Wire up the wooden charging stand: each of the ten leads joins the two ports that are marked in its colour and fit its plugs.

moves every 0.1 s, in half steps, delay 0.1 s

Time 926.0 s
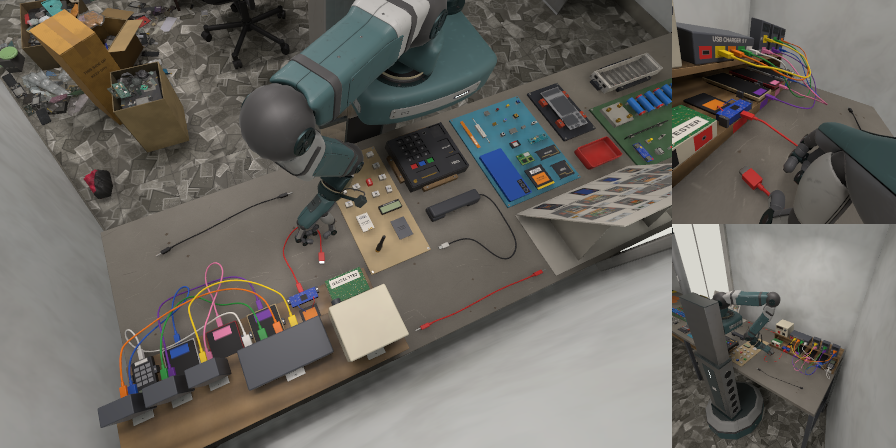C568 R497715325516590459407500463015t518525607i518567608m507544575e486593324

hold
R505502484489504498500t499499500i499502500
R509504468476506498500
R508512464472508499500
R506520468472508499500
R504526479475506496500
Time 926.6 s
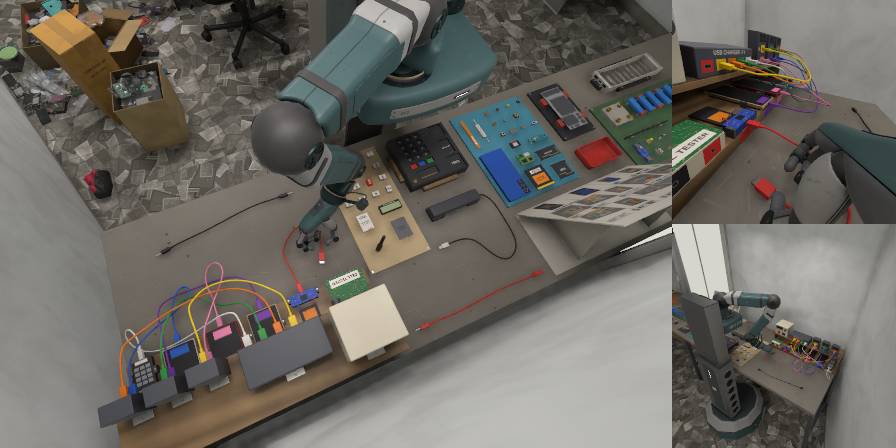C568 R499716318515582444406496467017t517525607i517569608m507544575e490604320

R505526486480506497500
R502522493487504500500
R500516500
hold
R500504500
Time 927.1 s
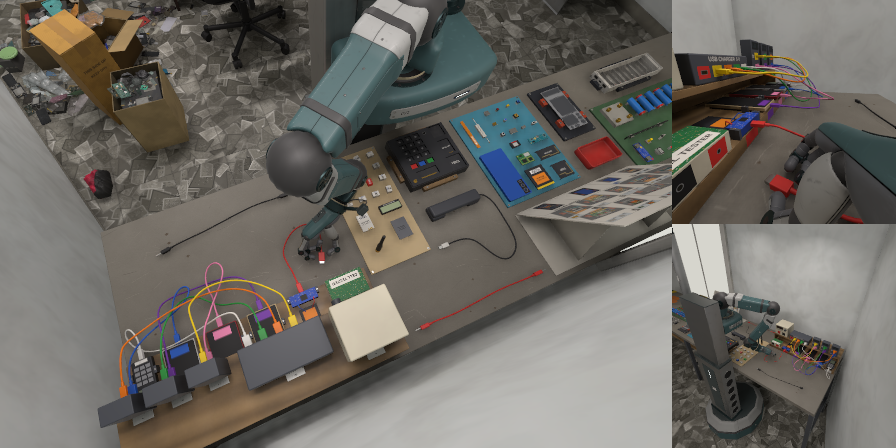C568 R499722315514574434404493471017t517525607i517569608m507544575e492613320

hold
R500500500
hold
Rt500499500
Rt501505500i501495500
hold
R503500500i501495500
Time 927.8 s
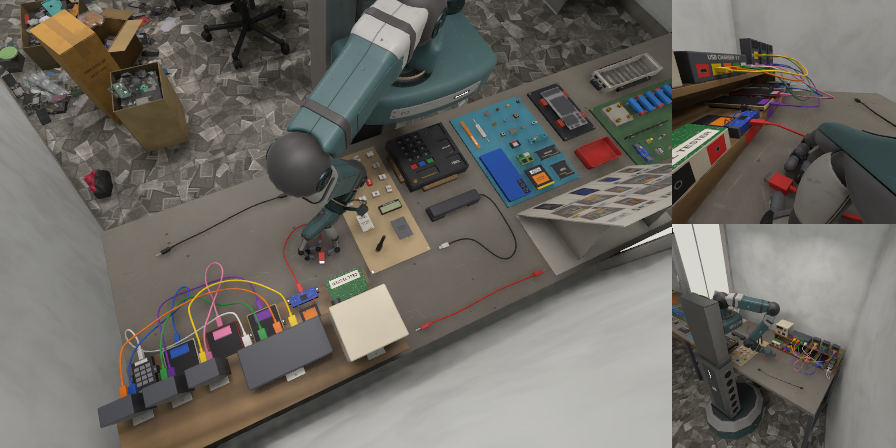C568 R499722315514574434404493471014t517526607i517567608m507544575e492613320

R507500502500498500500i500495500
R508500501i501495500
R506500501500498500500t500501500i501495500
R506500501t500502500i501495500
Rt500504500i500495500
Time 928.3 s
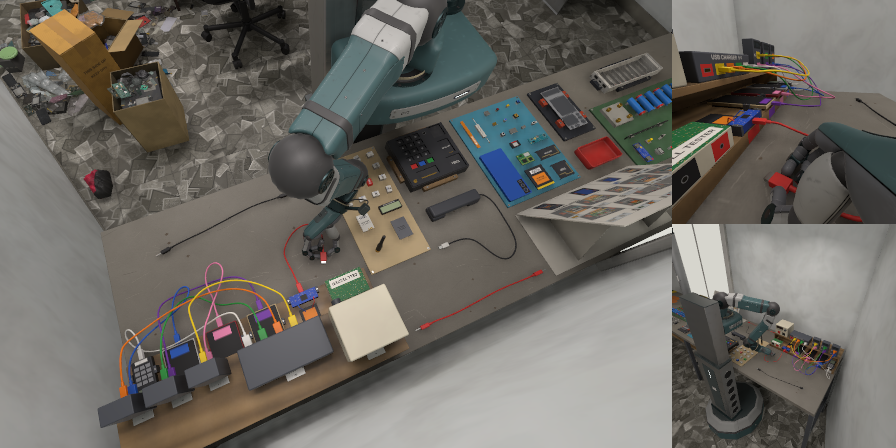C568 R501722316515574434405493470007t518530607i519560608m507544575e493614319

R503500500t500501499i500498499m500500499
Rt500503498i500497497m500500497
hold
Rt501505498i501495498m500500497
Rm500500497
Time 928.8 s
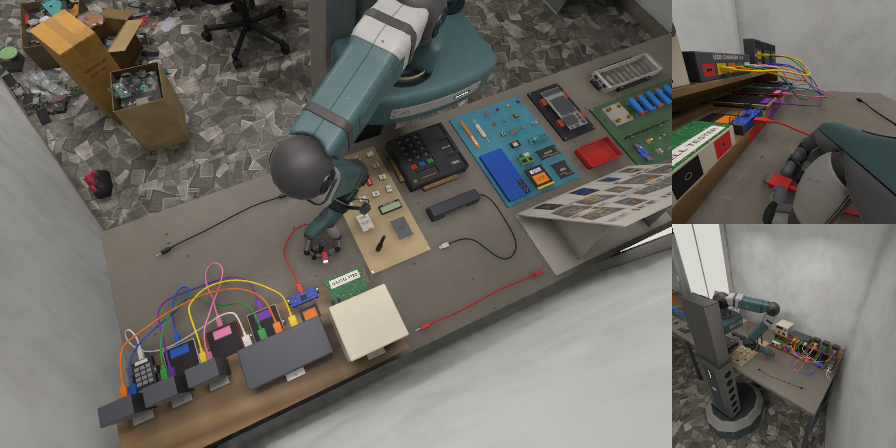C568 R501722316515574434405493470005t518532606i518559608m507544572e493614319

Ri501494498m500500497
Rm500500497
hold
R500500500504496502500t500503498m500500497
R500500500510494503500
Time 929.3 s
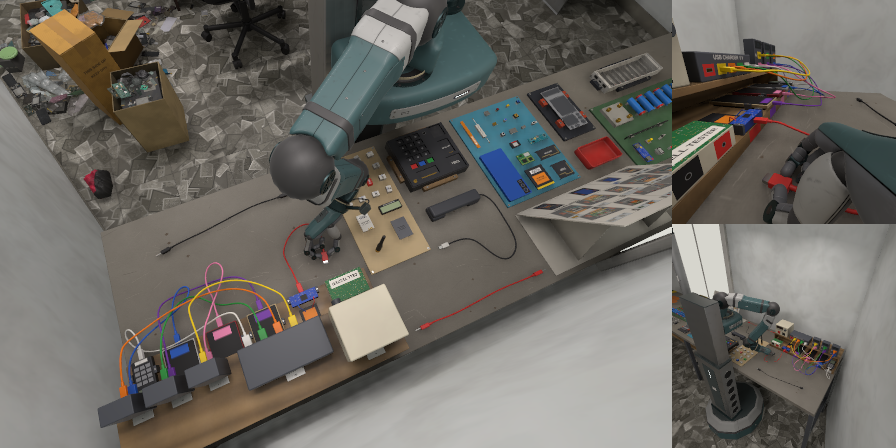C568 R501722316515574435405493470004t518532607i518559608m507544568e493613319

R500500500511494504500
R500500500508494504500m500500497
hold
hold
Rt500505498i502492496m500501499
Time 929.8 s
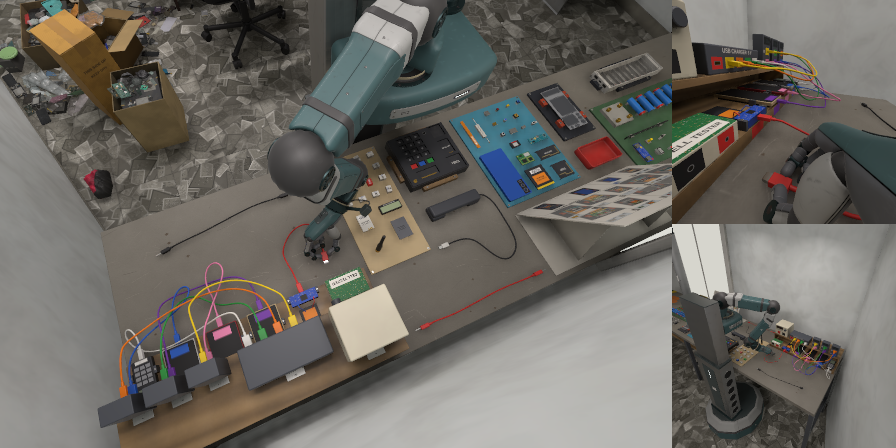C568 R501722316516579440407492465004t518532606i518559608m507544564e493611319

R501500502t501512494i503486492m500501501
Rt502520489i505479486
Rt502522487i504478484m499500500
Rt502523486i505477484m500500499
R500500500
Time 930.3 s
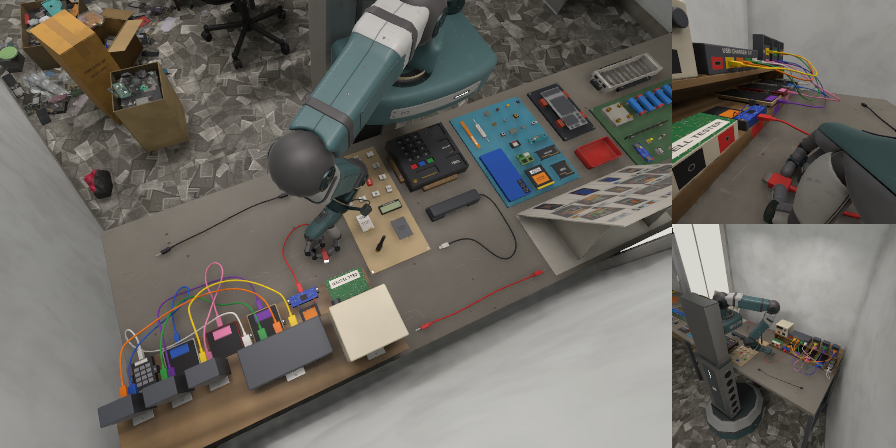C568 R501722316516579440407492465004t518532607i518559609m506545564e493611319

Rt503523486i505477483
Rm500500499
R499496498
R498470494
R496440488
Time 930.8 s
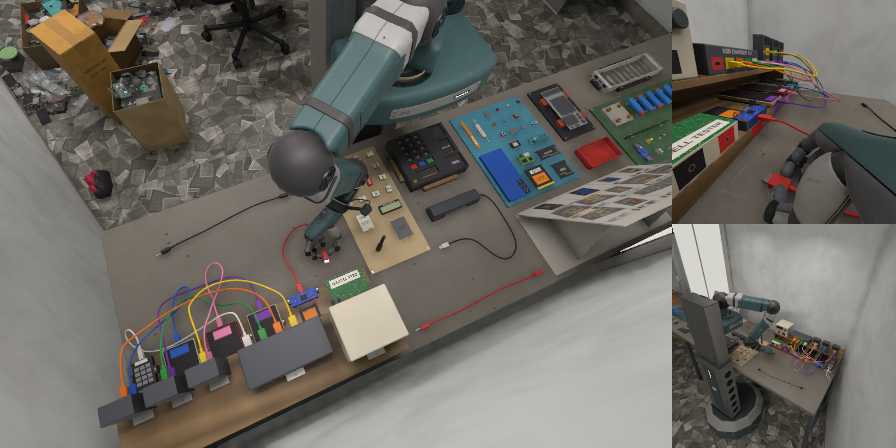C568 R501721316516579440407492465004t518532607i518559609m507545563e493608319

R490420477500498500500
R482412463
R477412452500498500500
R472416443500498500500
R472434429500496500500
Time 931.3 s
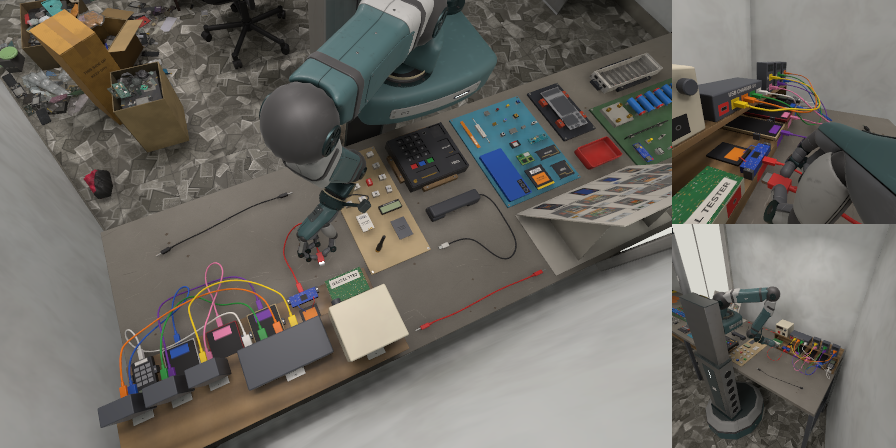C568 R497699307517579441407492464004t518532607i518559609m507545563e495577321

R472454413501492502500
R476476405501492502500
R483494408500492500500
R491506424500492500500
R496512445500494500500
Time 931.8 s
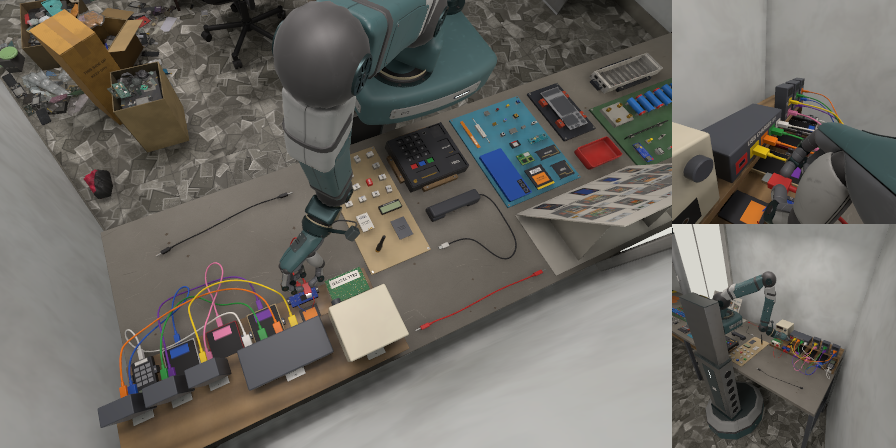C568 R491691283520579442410492458004t518532607i518559609m507545563e502566322

R499510468500496500500
R501506484
R501502494
hold
R500500500
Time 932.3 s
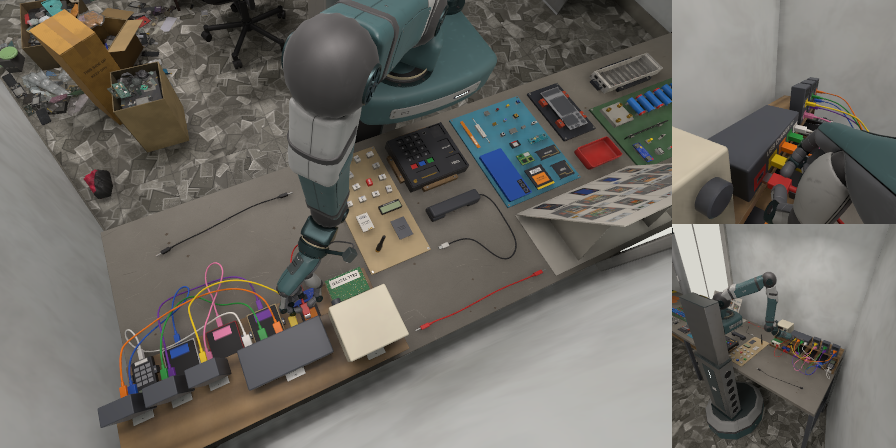C568 R491693277521579443411492455004t518532607i518559609m507545563e503567321

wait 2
R502502499500500497500
R502502499502502496500
R502502499502502496500
R503502498
R502500496502500499500
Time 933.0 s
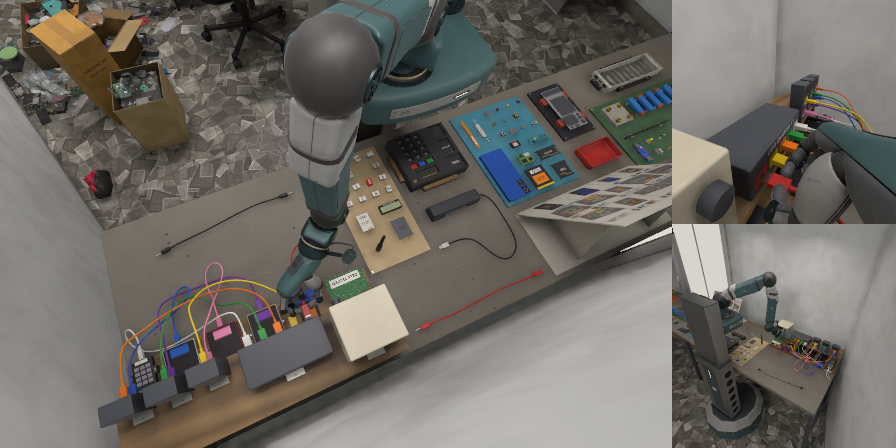C568 R491693277523579443410495456004t518532607i518559609m507545563e503567321

R502500496
hold
R502502496
R502502496
hold
hold
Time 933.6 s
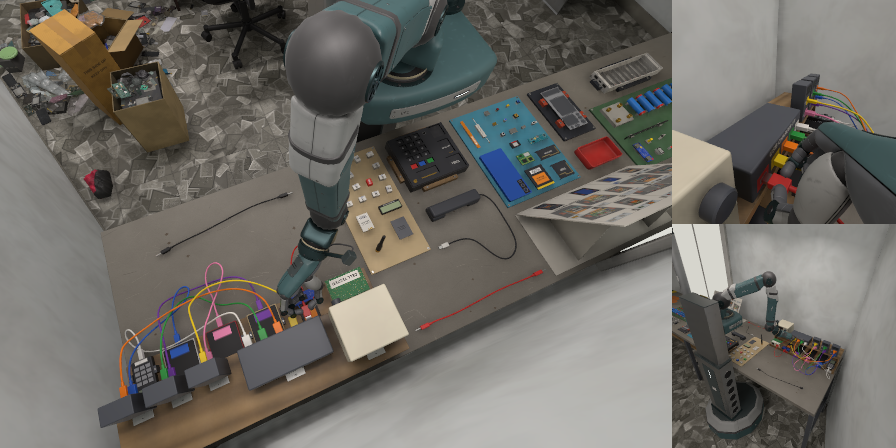C568 R491693276523579444410495456004t518532607i518558609m507545563e504566321

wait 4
R503502500
hold
hold
R502502499
R502502496
R504502495
R504502495500500500500
R504502495
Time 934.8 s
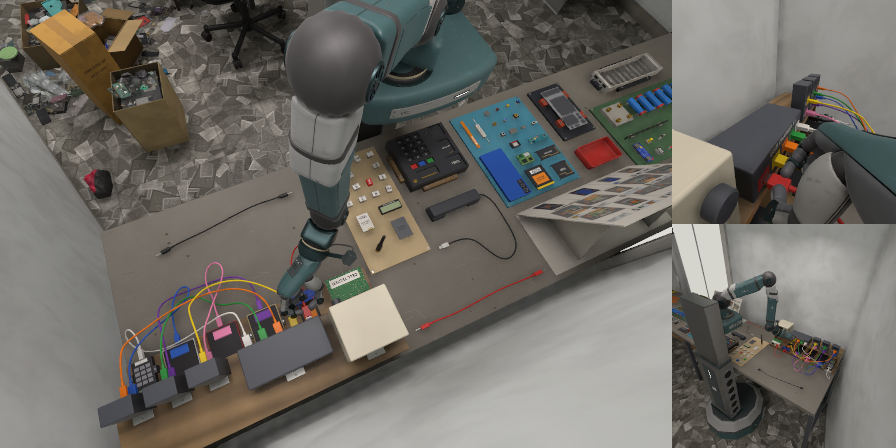C568 R492693276523579444410495456004t518532607i518558609m507545563e504566321

R504502495
R504502495
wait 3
R502502496500500500500
R502504493
hold
R502504493
R502504493
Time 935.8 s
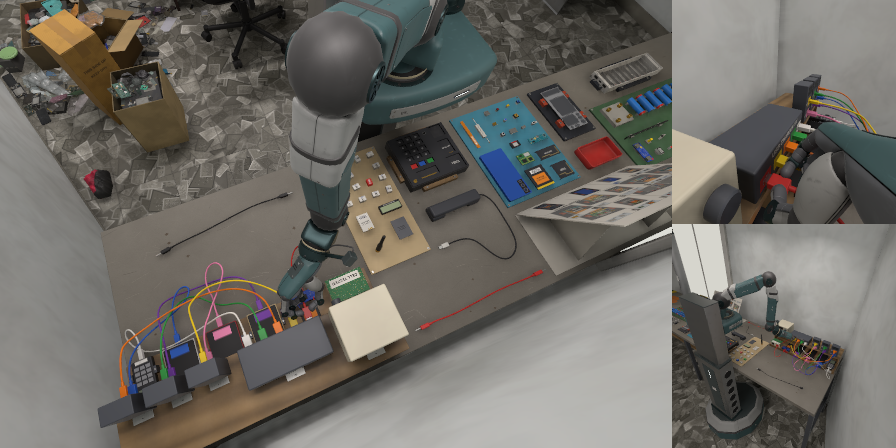C568 R492693275524579444411495456004t518532607i518558609m507545563e504567320

R504504492502498499500
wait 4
R502504493
hold
R504504492
hold
R504504489
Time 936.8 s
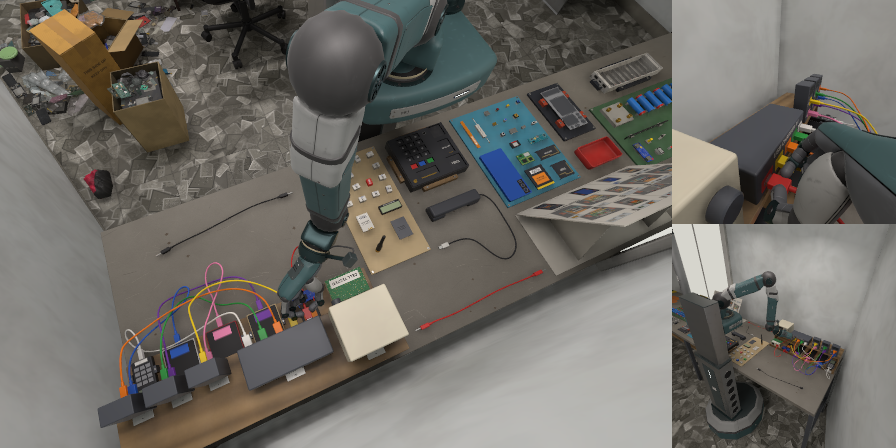C568 R492693275524579444411495455004t518532607i518558609m507545563e504566320

hold
hold
R504504492
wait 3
R504504492
hold
R506504491500498500500
R507504490
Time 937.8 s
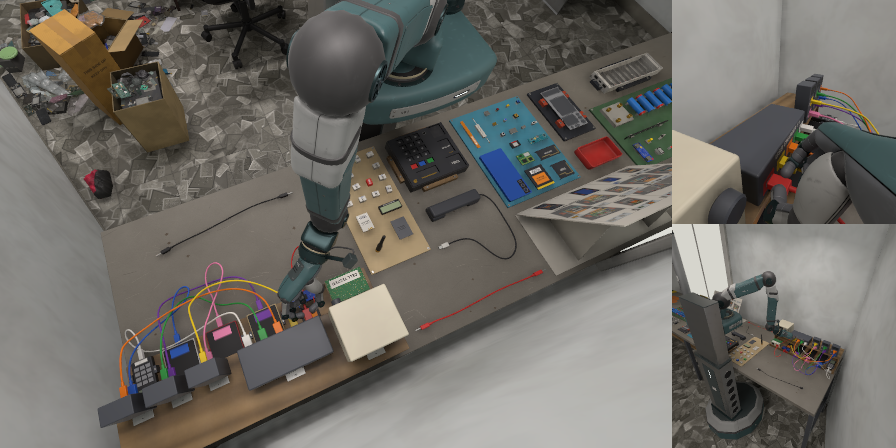C568 R492693274524579444411495455004t518532607i518558609m507545563e505566320

hold
R506506488
hold
hold
R504502495t501518490i504482488
R503500500t500507497i501493497
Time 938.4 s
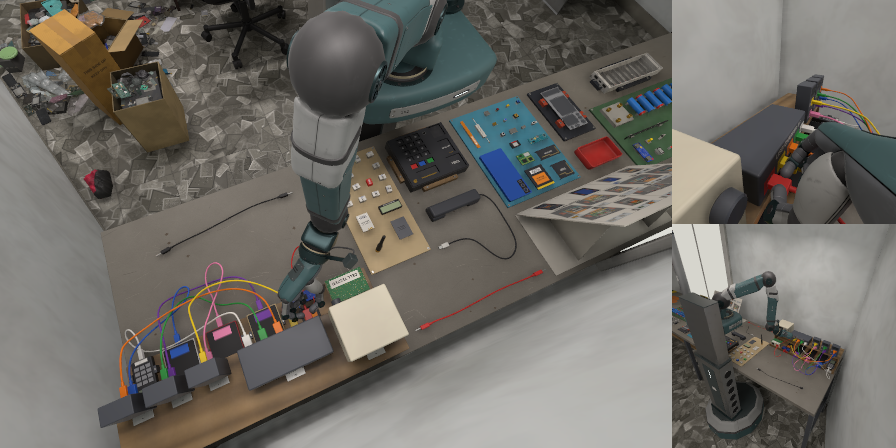C568 R492693274524579444411495455004t518532607i518558609m507545563e505566320

Rt500499500i500501500
R504496502t500496500i500503500
R498476511501500502500t500494500i499505499
R489456526504500505500t500494501i499508499m500499505
R479454548508498514500t500499499i499505499m500498507
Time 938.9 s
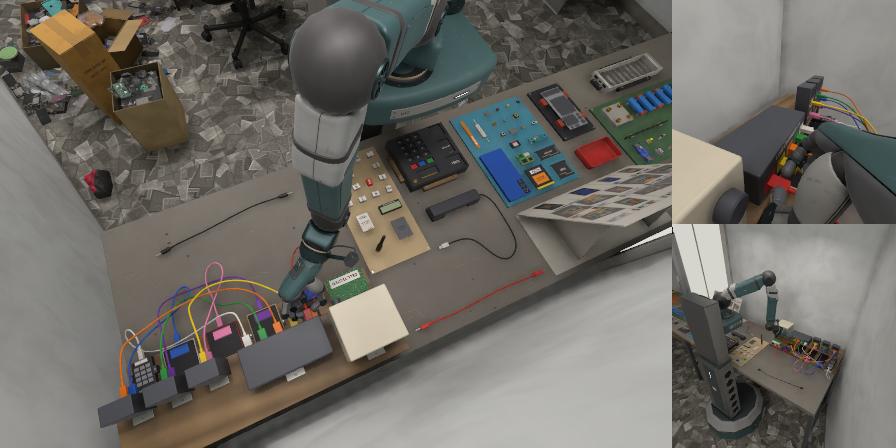C568 R492689276523580445411494455011t518528607i518562609m507545563e505561323

R469464566514494522500m500498508
R466478571518490527500m500500506
R466488571519490528500m500501505
R466496571520490527500
R467502572520490527500i500499500
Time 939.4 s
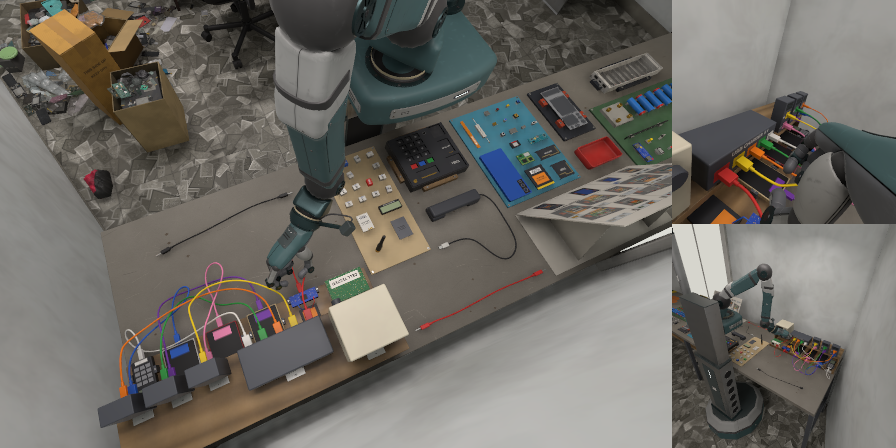C568 R483682294508590458417482447012t518528606i517566608m507543573e498553333

R470510573522490526500
R470518570522490526500
R473526570524490525500
R476530571525490524500
R477534570525490524500
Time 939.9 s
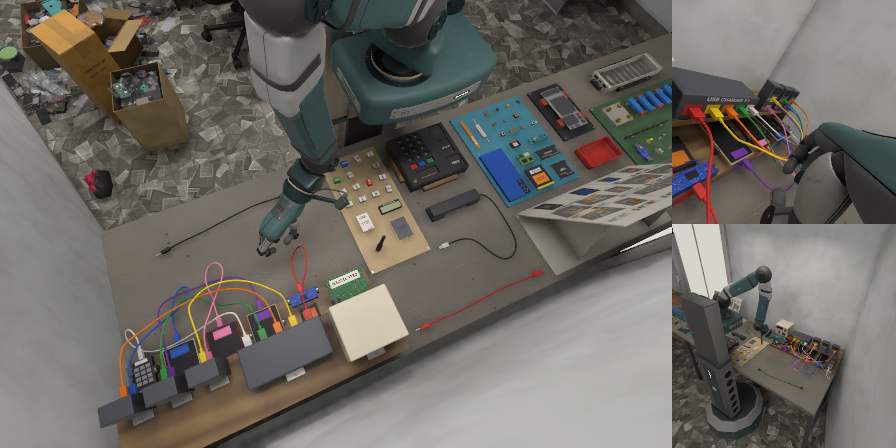C568 R475687314488597477428476435011t518528606i517565608m507544574e488557337

R477536570525490524500
R481538572526490521500
R486538571527490520500
R490536573527488520500
R492536573527488520500
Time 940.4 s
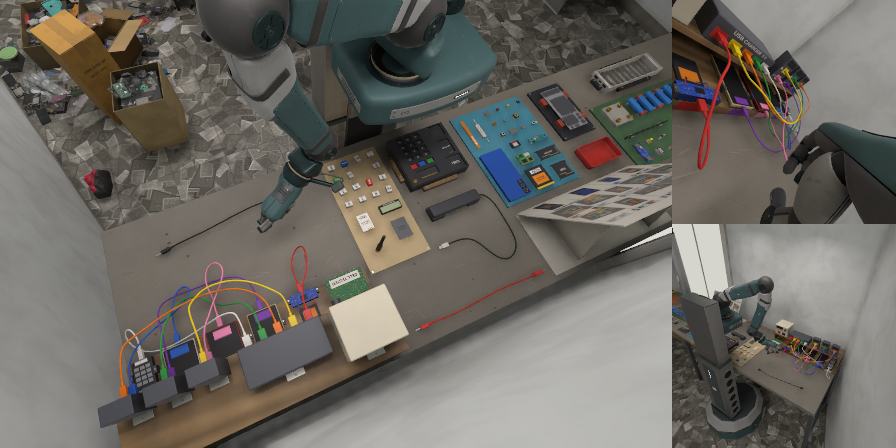C568 R469697334470595498440480422011t518528606i517565608m507544574e476570342

R495538574529490518500
R498538574529490518500
R504534572529490516500
R509530566528490514500
R514524555523490510500
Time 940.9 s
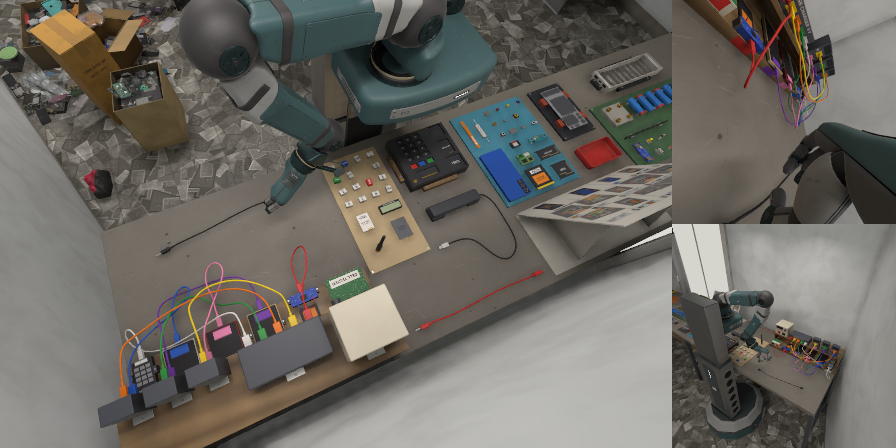C568 R469706354454587519452493413011t518528606i517565608m507544574e465586350

R514518542519494508500
R509510526511496504500
hold
hold
hold
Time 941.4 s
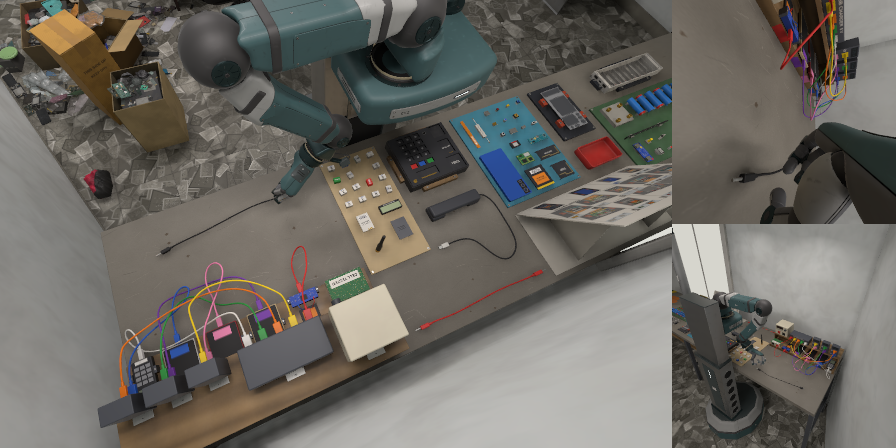C568 R471709362448582526456500410011t518528606i517565608m507544574e462591353

hold
hold
R498498501
hold
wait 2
R494514499503494508500t500497500i500503500
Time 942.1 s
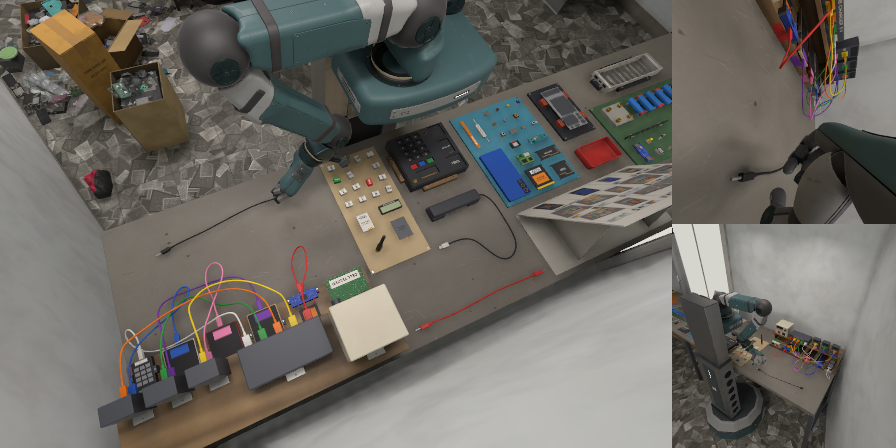C568 R471709362448582526456501410011t518528606i517565608m507544574e462591353

R490528500508490517500
R490538500507488520500
R492542499506490518500
R494540499504494509500
R499532498
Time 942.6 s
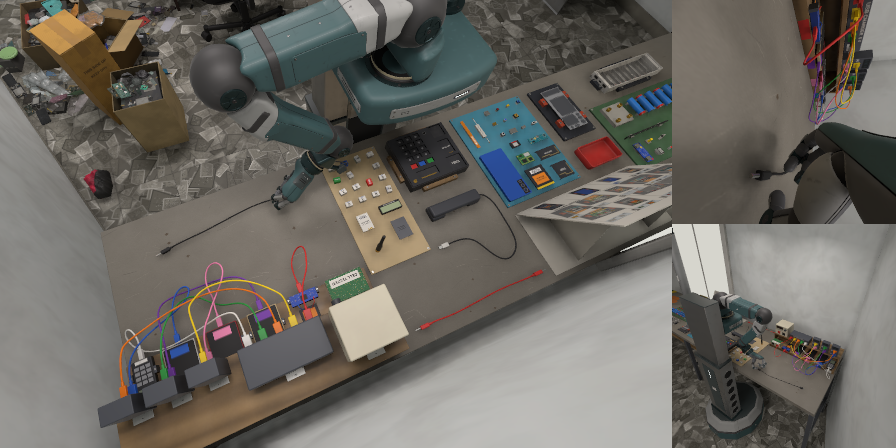C568 R468719362435572525464500407016t518525606i517568608m507544574e462607353

R504518489500496500500
R512506479500490500500
R514500472500488500500t499500500
R514500469500488500500
R513500470500488500500
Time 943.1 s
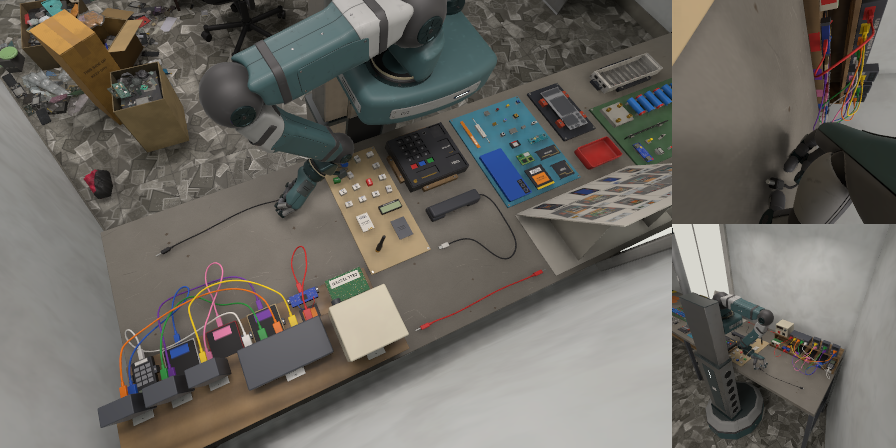C568 R470721356433572520471500404016t517525606i517568608m507544574e465609347

R511500474500490500500
R505500484500494500500
hold
hold
hold
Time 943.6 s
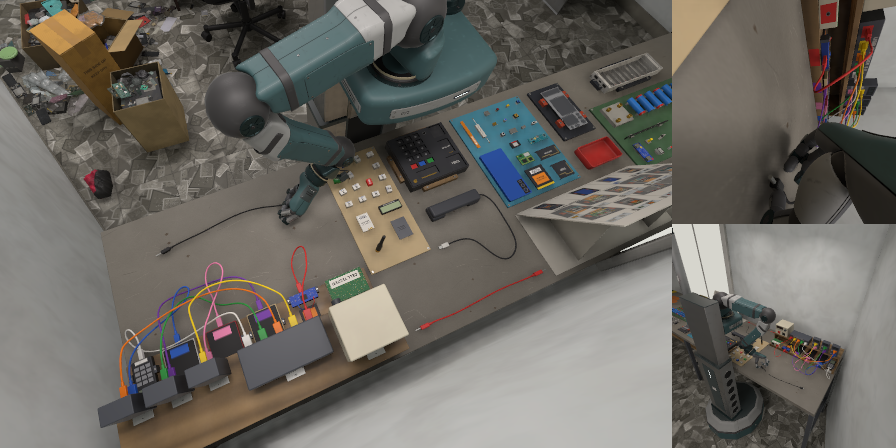C568 R471721353433572517476500403016t517525606i517568608m507544574e467608344

hold
R499500508500504500500t501505500i501495500
R496500515500506500500
R497500512i500495500
Ri500495500
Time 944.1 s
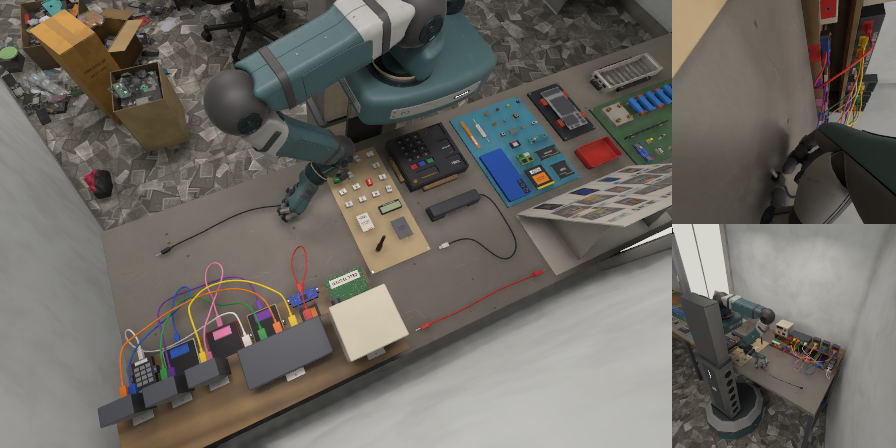C568 R471721355433572519474500404009t518530606i518564608m507544574e466609346

Rt500501500i500495500
Rt500497500i501495500
Ri501495500
R500500500499502498500i501495500
R500500500496508488500i500495500
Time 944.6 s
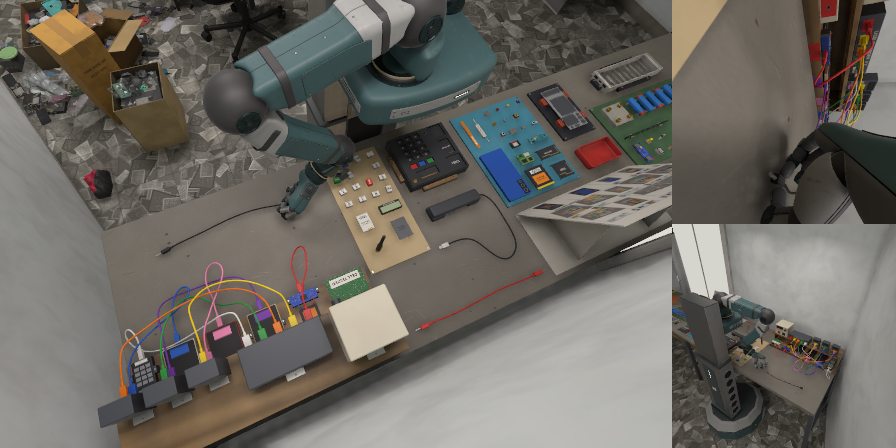C568 R471721355433572519473500404007t518528606i519557608m507544574e466609346

R498500501493516478500i500495499
R498500501490520473500t500502500i500499499
R500500500490522473500t500504499i501498498m500500499
R498498501488524474500m500500497
R498498501488526477500
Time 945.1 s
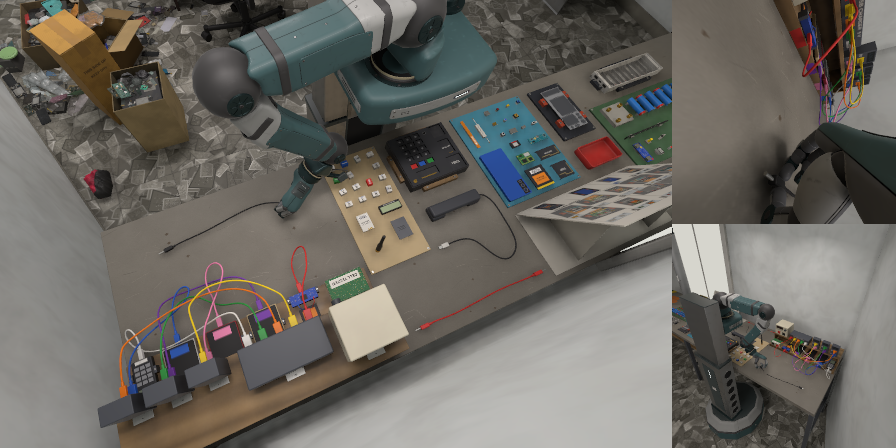C568 R472722355456587522455500410004t518530606i519554608m507544573e465598348

R498500501488526477500i500497499m500500497
R500500500486528478500t500501500m500500497
R500500500486528481500m500500497
R498500501486528481500t500502500i501497499m500500497
R498500501485530484500i501496498m500500497
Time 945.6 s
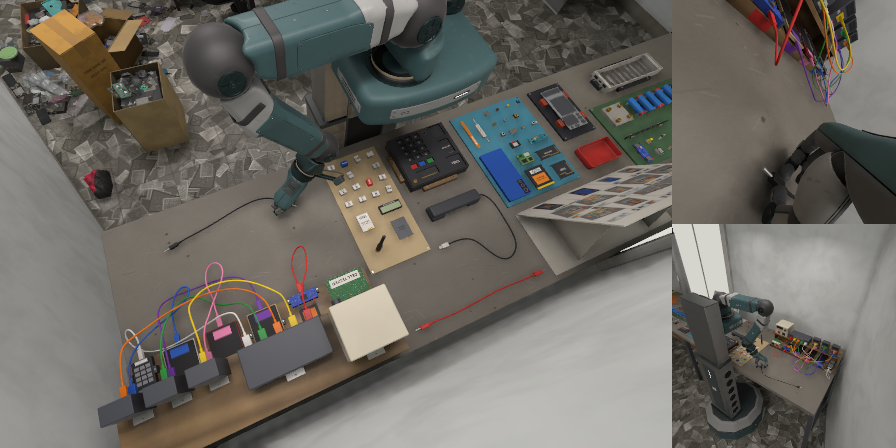C568 R472722355479596518434500425003t518531606i519554608m507544568e464592350

R498500501484530485500t500502499
R500500500484530485500
R500500500483530488500m500501499
R498500501483530488500t500502499m500501499
R500500503482532489500t499501499
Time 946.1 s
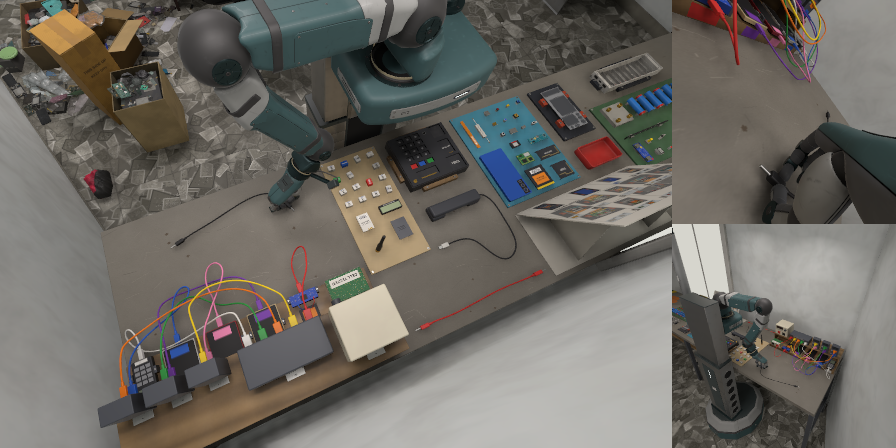C568 R473722355496600506415500447002t518532606i519553608m507545566e463590353

R501500502480532490500i500497499
R501502502481530492500m500499501
R500502503481530492500t500501499
R500500503480530493500
R501500502479530496500
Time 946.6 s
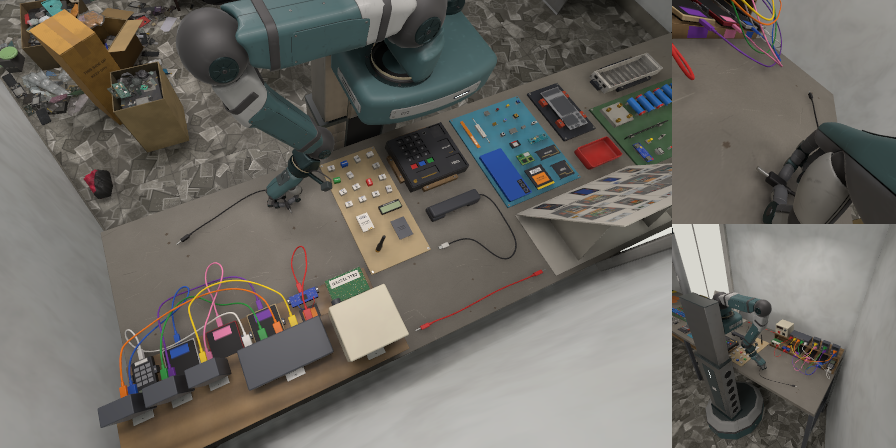C568 R473722354503599487403500474002t518532606i519553608m507544566e461592355

R501500502478530497500
R500500500478530497500
R500502500476528498500
R501502502476528501500
R501502502476528501500
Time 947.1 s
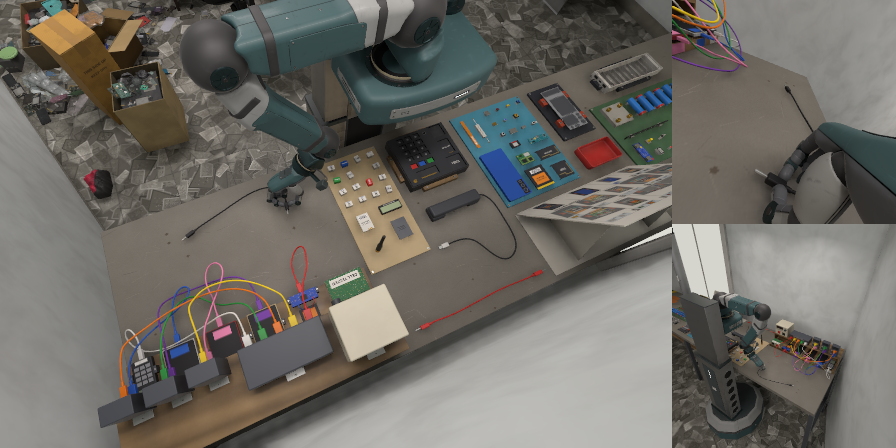C568 R473722354499594465400500502002t518531606i519553608m507544566e460599356

R501500502474526502500
R501500502474526505500
R501502502472524506500
R500502500472522506500
R500502500473518508500
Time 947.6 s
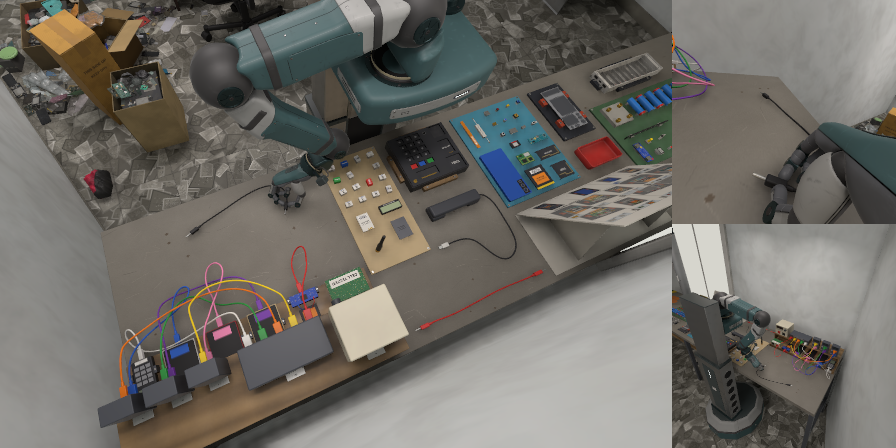C568 R473722353486582444403500525002t518532606i519553608m507544566e460610357

R501502502478514507500
R501500502494504502500
R500500500510494497500
R500500500518488494500
R500498500518486494500
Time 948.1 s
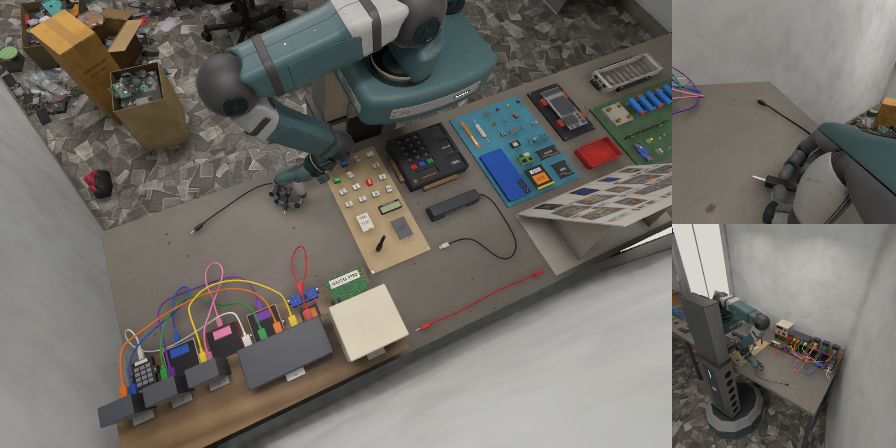C568 R473722353484581443403500526002t518532606i519553608m507544566e460611357

R500498500512490496500
R500500500504496499500
hold
hold
Rt500502499i501496498m500500501
R502494499t500505498i501493496
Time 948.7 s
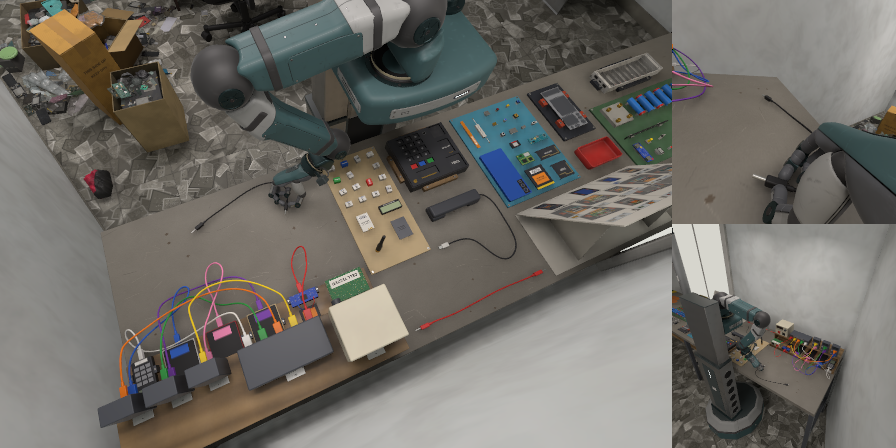C568 R473722353488584447402500522002t518532606i519553608m507544566e460608357

R505472494500498497500t501509496i502490494m500501499
R515448486501494494500t501509495m500501498
R534446469503484490500t501510494i503487492m500500497
R553456450505476484500t501511494i503486491m500500497
R561472442508472481500t501513492i503484489
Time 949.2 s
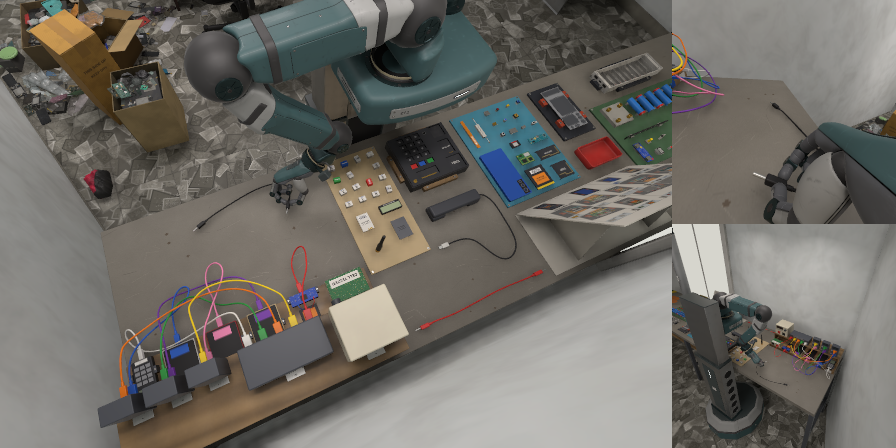C568 R479712349497585448401505514001t518533607i519554609m507544565e465594348

R564486439508470481500t501516490i504482487m500501499
R566494438510468483500t501518489i504480485
R566498438510468483500t502520487i505479483
R566502438511468484500t502522485i505477481
R566504438514468485500
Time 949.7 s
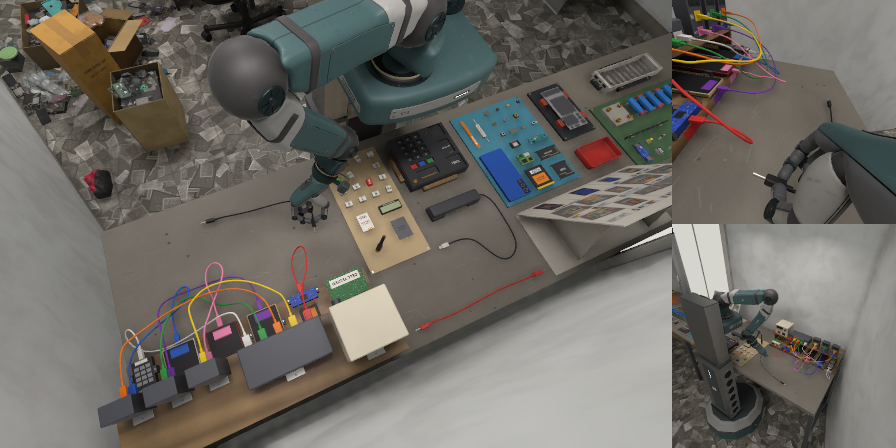C568 R497710333525588459403522487001t519533607i519553609m507545563e484581328

R565508436513468488500
R561510434512470489500
R549514436507476492500
R534514445503482498500
R518508467502490499500
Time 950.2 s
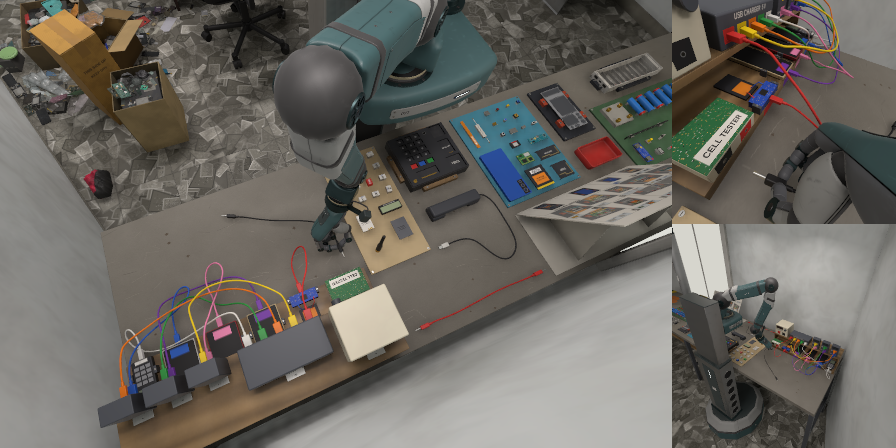C568 R512713317542588476412532465001t519534608i519553609m507545563e504575317

Rt501520486i505478482m500500499
Rt501516489i504481485
Rt500512492i503484489m500501498
Rt500509494i503487491
hold
